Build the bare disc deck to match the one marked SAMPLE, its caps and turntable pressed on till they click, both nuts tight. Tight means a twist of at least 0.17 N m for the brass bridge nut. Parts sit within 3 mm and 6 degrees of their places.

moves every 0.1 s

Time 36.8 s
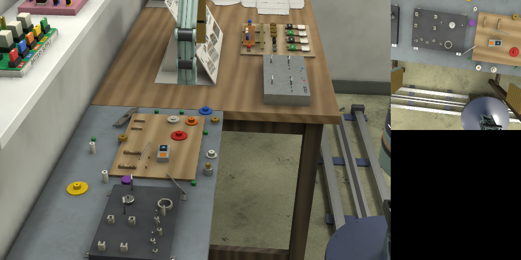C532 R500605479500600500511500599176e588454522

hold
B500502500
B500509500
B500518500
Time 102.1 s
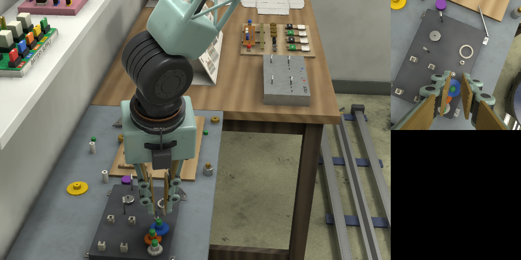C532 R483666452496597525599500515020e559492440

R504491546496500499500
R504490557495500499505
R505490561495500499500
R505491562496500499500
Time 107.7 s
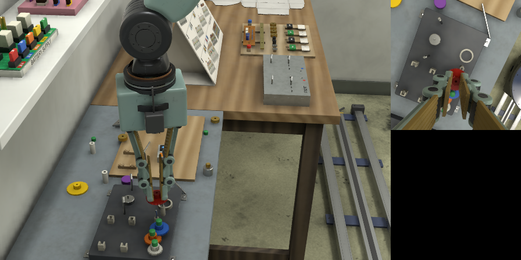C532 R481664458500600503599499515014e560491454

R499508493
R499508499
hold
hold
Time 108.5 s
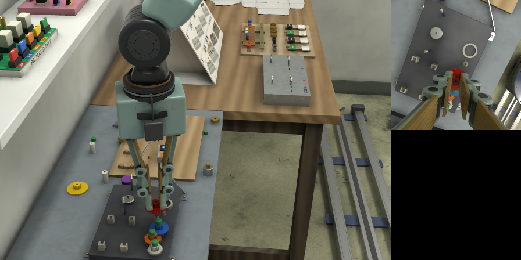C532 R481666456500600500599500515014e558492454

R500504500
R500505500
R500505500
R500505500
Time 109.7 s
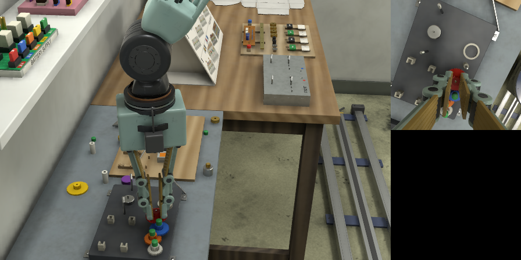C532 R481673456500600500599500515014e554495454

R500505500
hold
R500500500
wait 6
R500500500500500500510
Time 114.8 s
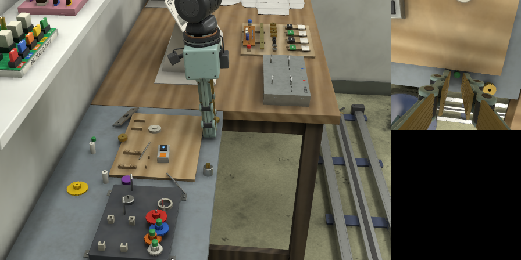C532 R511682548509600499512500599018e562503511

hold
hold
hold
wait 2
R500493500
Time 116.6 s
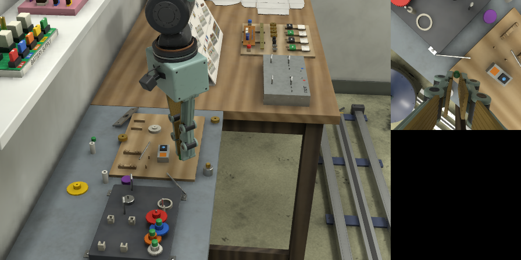C532 R494667496506600506446498584011e562491475

R480496440498478500500
R481496440497478500500
R481496440497478500500
R482496444498479500500
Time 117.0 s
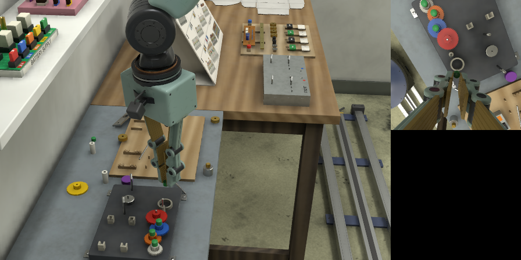C532 R486665470505600508421499562011e559491460

R484497451498482500500
R490502467498488500500
R495505484498494500500
R498507496
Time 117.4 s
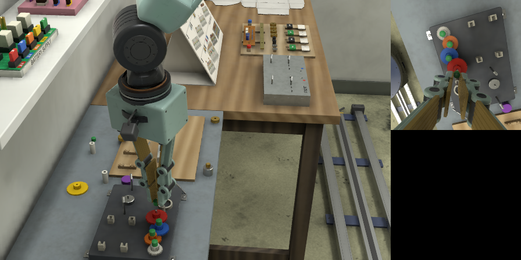C532 R482665458505600509413500549011e557493451

R499507500
hold
hold
hold
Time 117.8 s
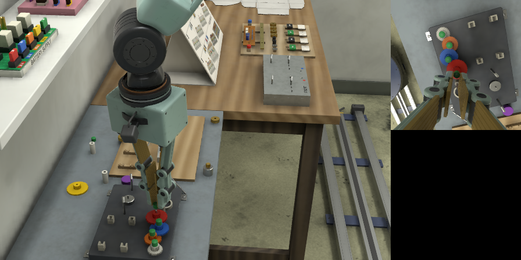C532 R482667458504600507413500549011e556493452

hold
R500501500500499500500
R500502499
R499504499
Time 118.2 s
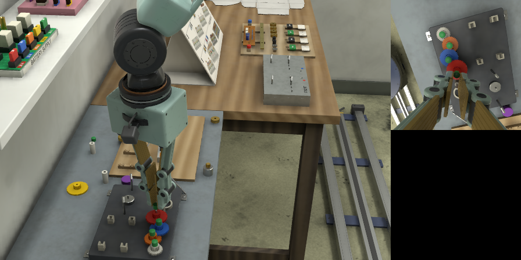C532 R482667458504600507412500548011e556493452

R499505500
R500505500
R500505500
R500505500
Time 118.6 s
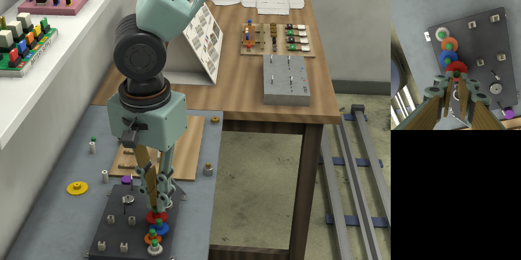C532 R482669458504600507412500548011e554495452

R500505500
R500505500
R500507500
R500507500
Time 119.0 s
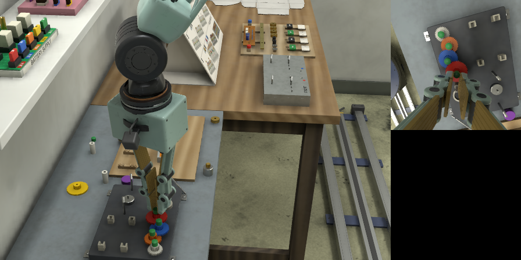C532 R482670458504600507412500548011e554495452

R500506500
R500503500
R500501499
R500499499
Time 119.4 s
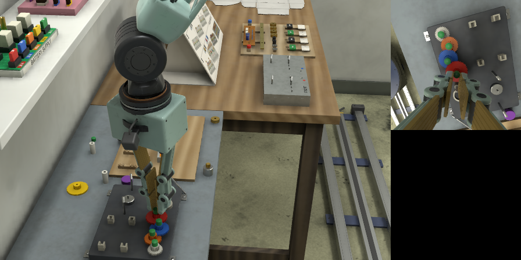C532 R482670458504600507412500548011e554495452

hold
hold
R500500500
hold
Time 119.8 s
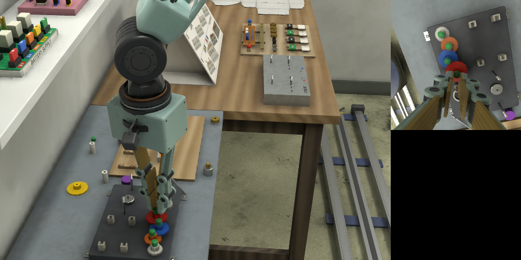C532 R482670458504600507412500548011e554495452

hold
hold
R500500500500500500510
R500500500500500500509
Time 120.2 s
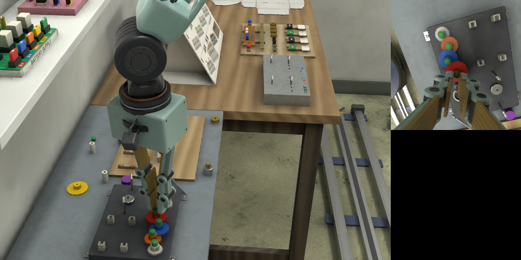C532 R482670458504600508412500548011e554495452

hold
hold
hold
hold
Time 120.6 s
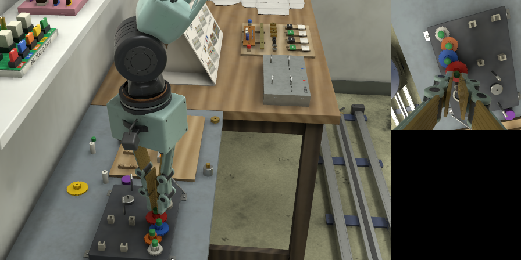C532 R482670458504600508412500548012e554495452

hold
hold
R500497500
R500491500
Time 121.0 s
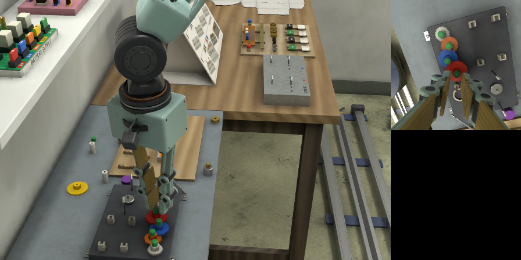C532 R482670458504600508412500548020e554495452

R502487502
R506488510
R512491522499500501514
R520493536498500501500
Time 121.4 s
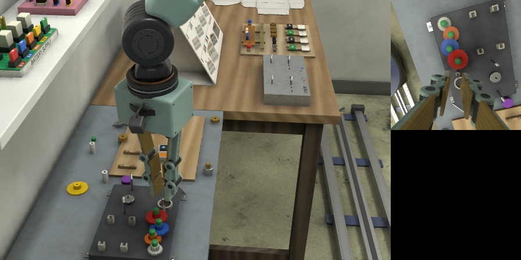C532 R486665465503600507412500548021e559491455

R527495546497500501500
R529498551497500501500
R530502551498500501500
R529507551499500500500
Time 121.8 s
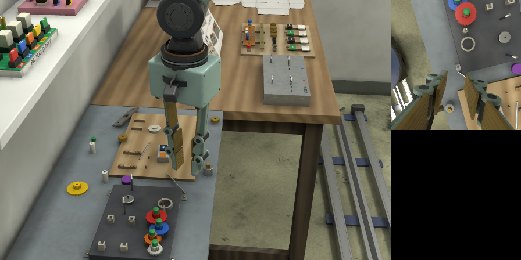C532 R498665486501600502412500548034e567487468

R528512549499500500500
R525514544499501500500
R520512534
R512511520501500499500
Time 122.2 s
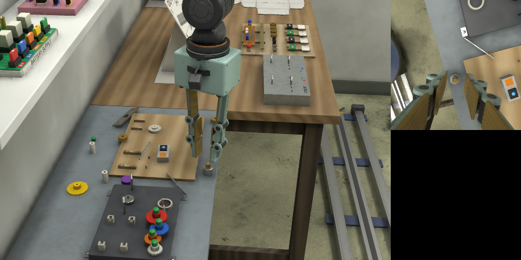C532 R507669502499600498413500549034e570487481

R505510508
R501508502
R499506500
hold
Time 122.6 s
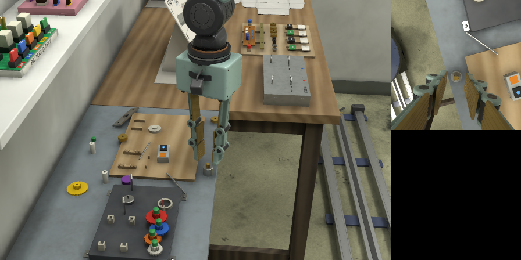C532 R509673504500600499413501548034e568489483

hold
hold
hold
R500504500
R500508500
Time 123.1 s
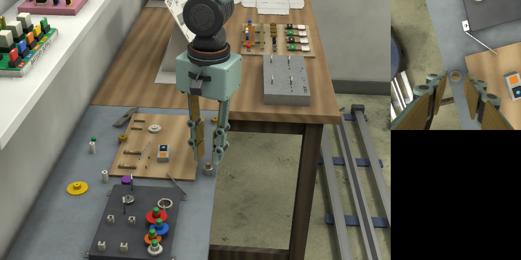C532 R509673504500600500412500548034e567489483

R500514500
R501517499
R501516500500500501500
R501510500
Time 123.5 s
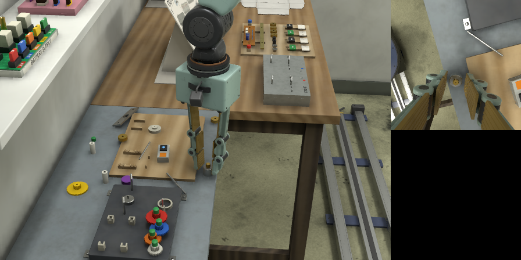C532 R509679504501600500412501548034e563492485

hold
hold
R500500500
R500501500500500500466
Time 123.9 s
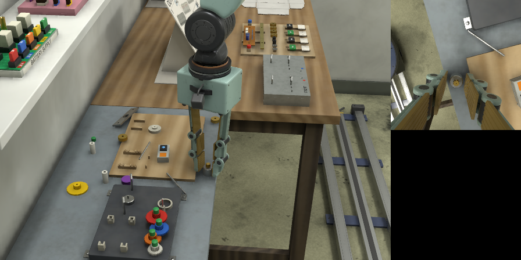C532 R509681504500600500412500548034e562493485

hold
hold
hold
hold
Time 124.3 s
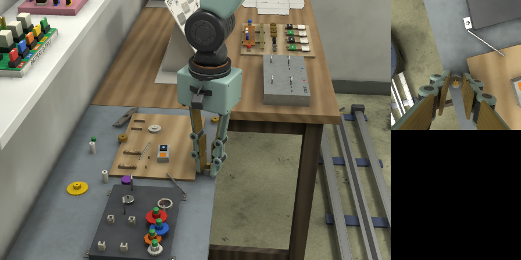C532 R509681504500600500412500548023e562493485

hold
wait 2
R500492500
R499483499
R497473496
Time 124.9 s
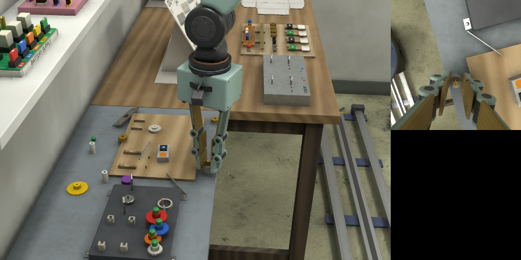C532 R509678504500600500412500548022e565491484

R492471490
R482479474
R471492459
R463500450
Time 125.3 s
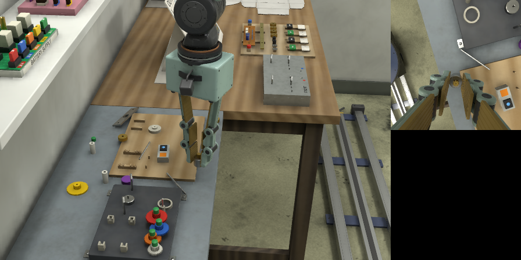C532 R502669494500600500413500549022e567488476

R462501447
R465501450
R471502459
R482506474
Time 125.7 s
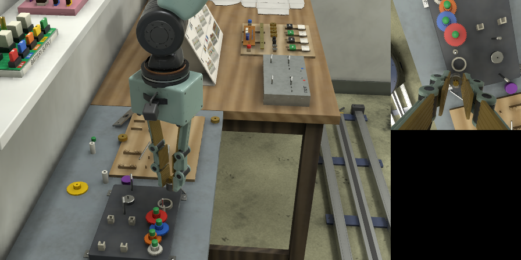C532 R488669475501600502413500548022e558492463

R492510488
R498511497
R500508500
hold
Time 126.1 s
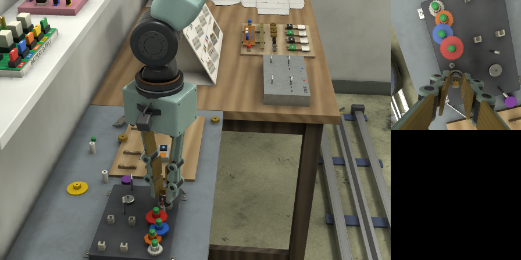C532 R485673471500600500412500548022e555494463

hold
hold
R499501500
R499503500
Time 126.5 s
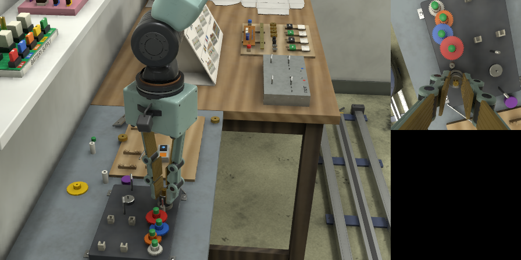C532 R485674471500600500413500548022e555494463

R499505500
R500505500
R500505500
R500505501
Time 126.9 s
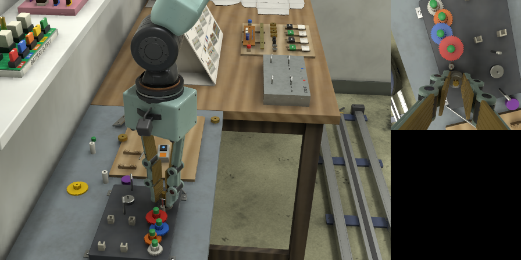C532 R485676471500600500412500548022e554495463

R500505501
R500505500
R500503500
hold
R500500500
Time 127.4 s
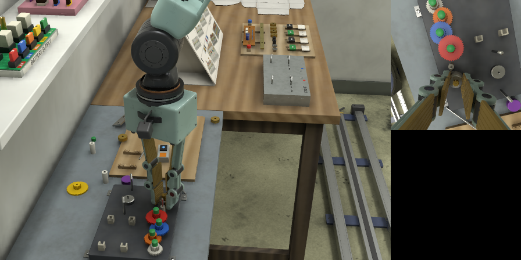C532 R485677471500600500412500548022e553496463

hold
hold
R500500500500500500510
R500500500500500500509
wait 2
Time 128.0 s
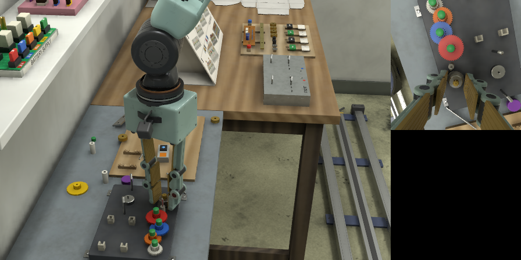C532 R485677471500600500412500548032e553496463

R500496500
R500489500
R499480500500501501500
R498475501500503501500
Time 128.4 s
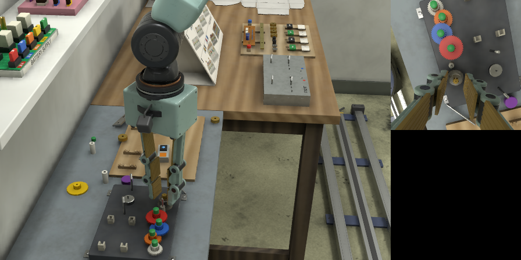C532 R485674471499600500413500549032e556494463

R494476503500508502500
R487483506500516503500
R481488509500524505494
R476487512500529507500
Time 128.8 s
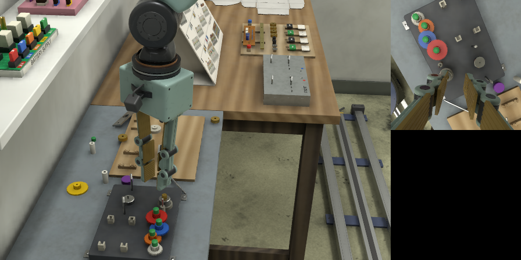C532 R479664473494600501426495567032e561490463

R474488513499532509500
R473492514499533510500
R474501514498533510500
R474510513497533510500
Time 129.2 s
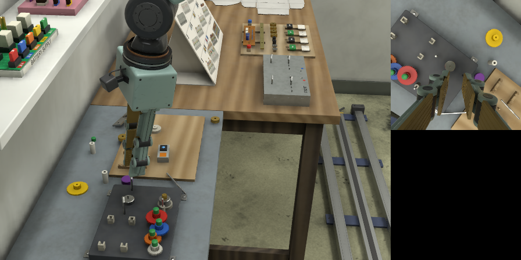C532 R468661479483598504468491594026e561490465

R474516513496532511500
R474518512495530511500
R477517511495526510500
R480516509496519508500
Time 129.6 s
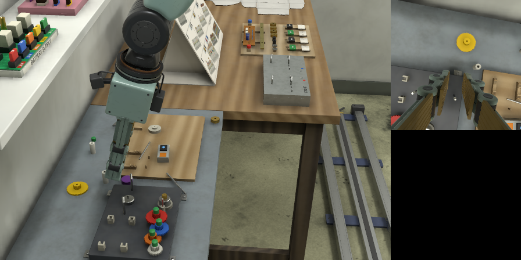C532 R457668484473596507513497599026e554496467

R482512507498512506500
R480512507
R479512506
R480511505
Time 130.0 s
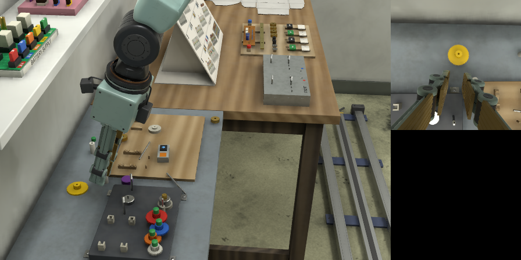C532 R449674487469595508524500597026e547501469

R483508504
R490505503
R496502502
R499500500
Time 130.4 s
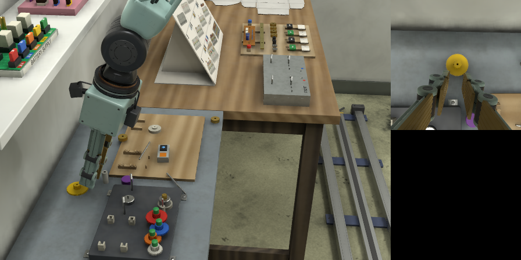C532 R444676488469595508524500597026e544504470

hold
hold
hold
R498502501
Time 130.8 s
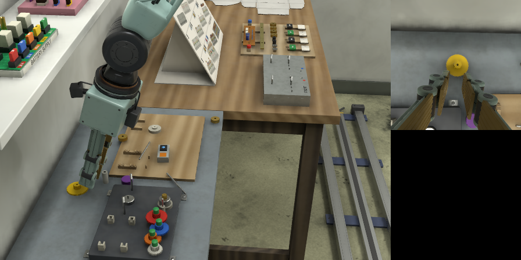C532 R443676488468595508523500597026e544504470

R494503502500501500500
R489506503
R486507503
R484509504
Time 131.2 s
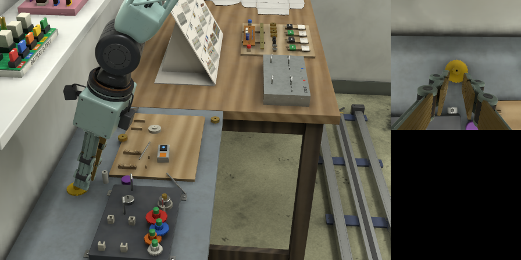C532 R439678489469595508524500597026e540507470

R484508504
R488506503
R492504502
hold
